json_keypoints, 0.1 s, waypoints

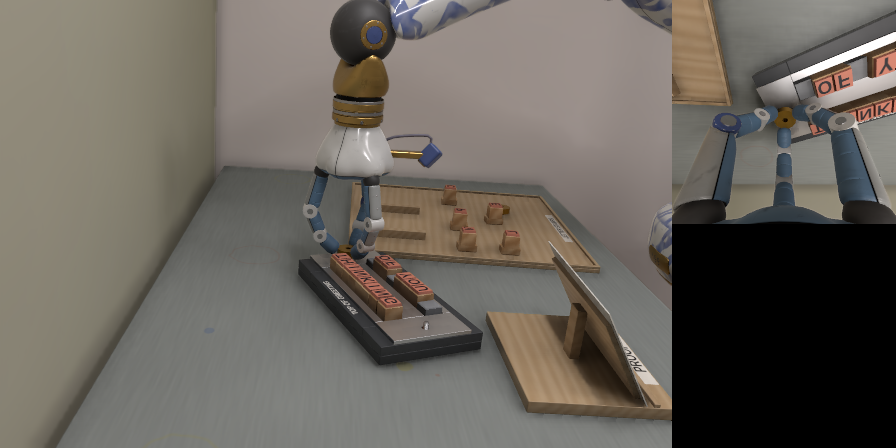R 658 124 45, -1 0 -100, 49 87 0, 22, tips 0 -17 147, 17 10 146, -17 10 146. Base. Camera 696 946 347, -2 -95 -32, -100 0 6
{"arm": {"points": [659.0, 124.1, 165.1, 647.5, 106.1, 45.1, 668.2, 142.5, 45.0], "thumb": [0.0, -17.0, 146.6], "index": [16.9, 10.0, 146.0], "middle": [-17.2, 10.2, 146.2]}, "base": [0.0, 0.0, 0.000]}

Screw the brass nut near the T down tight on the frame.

{"arm": {"points": [659.2, 124.3, 165.2, 648.5, 108.2, 45.3, 667.4, 140.9, 45.1], "thumb": [0.0, 9.5, 129.1], "index": [-16.6, -9.6, 120.0], "middle": [16.8, -9.4, 119.7]}, "base": [-0.1, -0.4, 0.000]}
